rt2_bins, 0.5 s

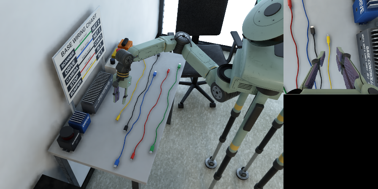R 741 136 96, 3 31 -95, 99 -12 0, 34. Base. Camera 350 918 1093, 22 -63 -74, -95 -32 0

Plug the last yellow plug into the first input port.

0 126 149 109 106 131 150 184 128 128 128
